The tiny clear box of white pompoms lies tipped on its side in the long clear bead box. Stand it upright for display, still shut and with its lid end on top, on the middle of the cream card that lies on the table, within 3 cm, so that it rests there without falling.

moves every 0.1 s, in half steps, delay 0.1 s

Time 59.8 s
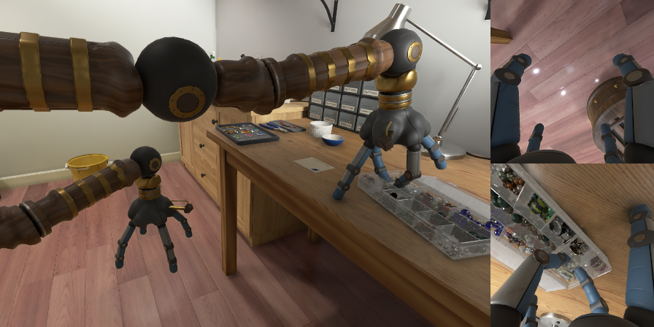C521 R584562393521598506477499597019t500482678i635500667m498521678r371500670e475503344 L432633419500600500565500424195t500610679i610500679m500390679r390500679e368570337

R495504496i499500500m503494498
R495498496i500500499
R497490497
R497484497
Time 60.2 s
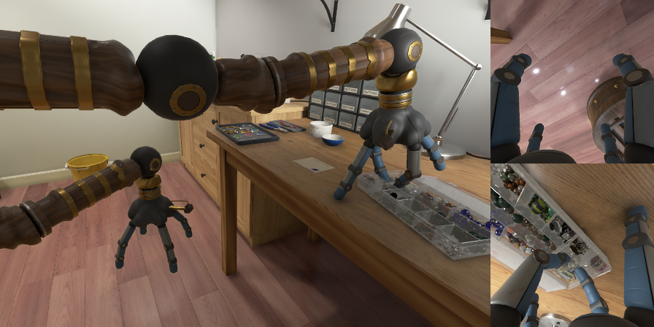C521 R584562392520598505477499597020t500482678i632500669m499522679r374500672e475502344 L432633419500600500565500424195t500610679i610500679m500390679r390500679e368570337

R496476499m500493497
R494470501i506500496r499500499
R494468501t500501500i507500495r498500499
R494466498t500502499r499500499
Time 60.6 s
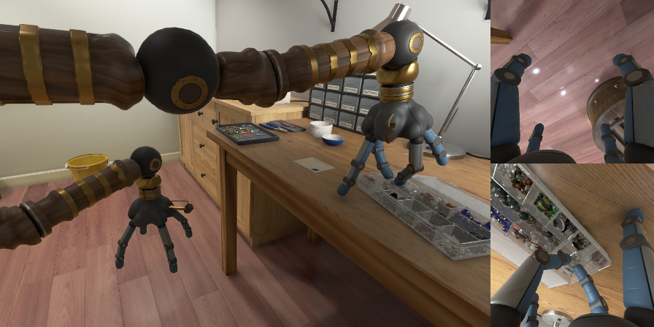C521 R585558393521598505477500597012t500484677i629500671m500516677r374500672e476499344 L432633419500600500565500424195t500610679i610500679m500390679r390500679e368570337

R493472496t500499501i514500489m500502502r481500486
R493484496t500502502m500500503
Rm500499502
Rt500504501m500496501
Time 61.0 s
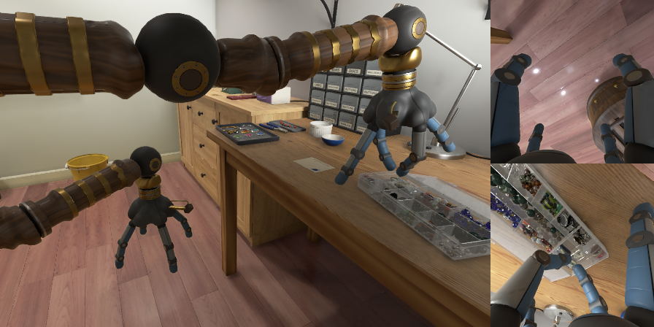C521 R585552393521598505477500597013t500485678i640500663m500517678r360500662e476496344 L432633419500600500565500424195t500610679i610500679m500390679r390500679e368570337

Rt500506500m500494500
Rt500506500m500494500
Rt500506499m500494499
Rt500502499
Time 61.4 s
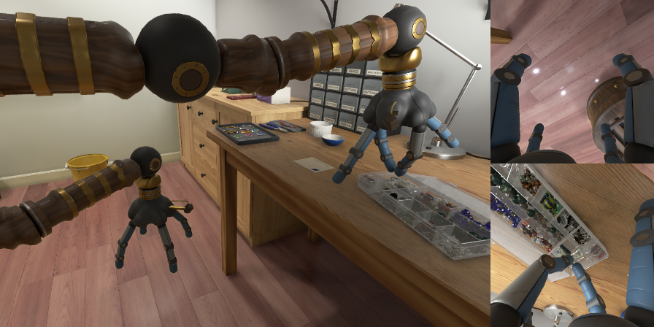C521 R585553393521598505477500597001t500491679i644500660m500512680r354500658e476496344 L432633419500600500565500424195t500610679i610500679m500390679r390500679e368570337

Rt500504498i501500499m500494497r502500502
Rt500504498i498500502m500494497r506500505
Ri496500503r507500506
Ri496500503r508500506
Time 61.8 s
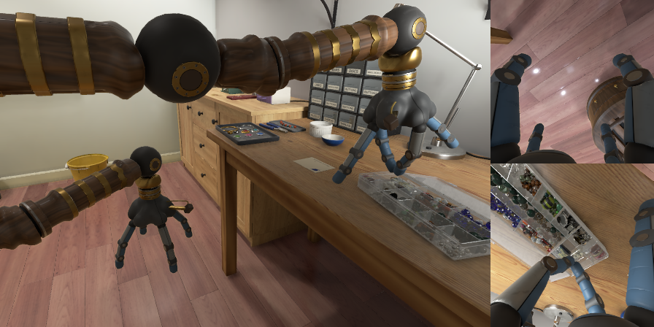C521 R585553393521598505477500597000t500493679i643500661m500509679r356500659e476496344 L432633419500600500565500424195t500610679i610500679m500390679r390500679e368570337

Rr507500505
Ri501500499r507500505
hold
Ri505500496
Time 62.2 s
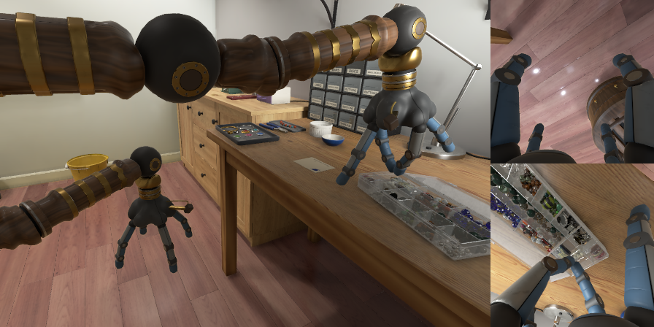C521 R585553393521598505477500597000t500493679i634500667m500509679r365500666e476496344 L432633419500600500565500424195t500610679i610500679m500390679r390500679e368570337

Rt500501499m500497498r499500500
R491500498504500501500t500492500m500506499r493500495
R491502498507498504500t500485500i505500496m500514500r489500491
R493506499510498503500t500484501i505500496m500516500r489500491
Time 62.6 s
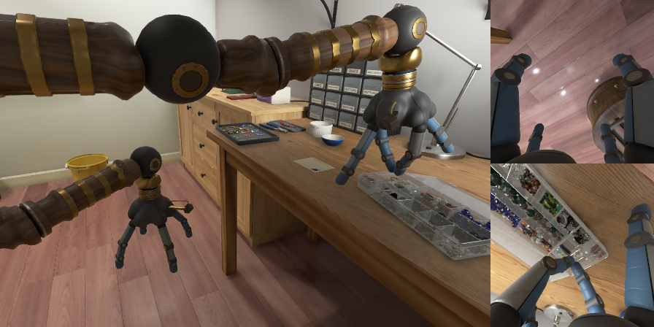C521 R585553393521598506477499597000t500492679i636500666m500510679r365500667e476497344 L432633419500600500565500424195t500610679i610500679m500390679r390500679e368570337

R493506499510498503500t500488500i505500496m500512501
R492510501512498505500i505500496
R493506499512498505500i505500496
R491508498510498503500i505500496
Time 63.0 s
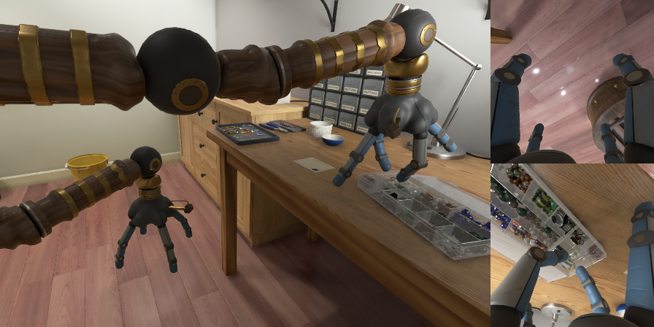C521 R584555393518597514476491597030t500475679i640500663m500525679r354500658e476501343 L432633419500600500565500424195t500610679i610500679m500390679r390500679e368570337

R493510499506498502500i505500496
R494512501503498503500
R496510499503500500500
R493512496
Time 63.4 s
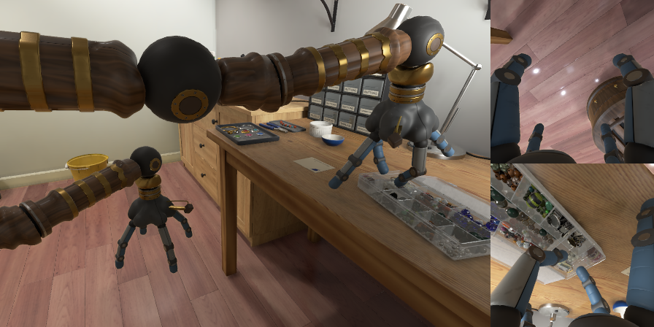C521 R584557394515597519475485596031t500474679i645500659m500525679r354500658e477502342 L432633419500600500565500424195t500610679i610500679m500390679r390500679e368570337

R493512499i502500498
R496504499
R494502498
R494500498i503500497
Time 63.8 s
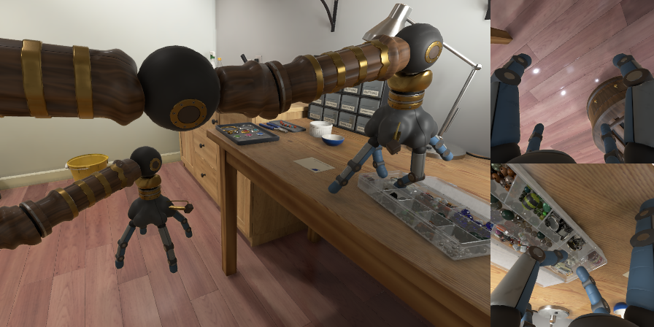C521 R584560394515597520475484596031t500474679i644500659m500525679r354500658e476505342 L432633419500600500565500424195t500610679i610500679m500390679r390500679e368570337

hold
hold
R496498499t500503500i502500498m500497500
R497498500499500502500t500502499m500497499r501500501
